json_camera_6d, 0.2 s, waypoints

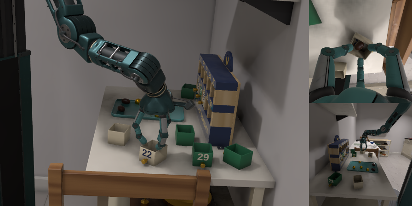R 0 109 1201, -7 93 35, -58 25 -77, 43, tips 0 -30 152, 26 15 152, -25 15 152. Base. Camera 583, 7 -93 -35
{"arm": {"position": [0.000, 0.109, 1.201], "rotation": [0.809, 0.260, -0.527, -0.584, 0.246, -0.774], "gripper": 0.043, "thumb": [0.000, -0.030, 0.152], "index": [0.026, 0.015, 0.152], "middle": [-0.025, 0.015, 0.152]}, "base": [0.000, 0.000, 0.000]}

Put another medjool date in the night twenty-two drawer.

{"arm": {"position": [-0.003, 0.101, 1.192], "rotation": [0.703, 0.325, -0.632, -0.706, 0.219, -0.673], "gripper": 0.078, "thumb": [0.000, -0.048, 0.152], "index": [0.041, 0.024, 0.152], "middle": [-0.041, 0.024, 0.152]}, "base": [0.000, 0.000, 0.001]}
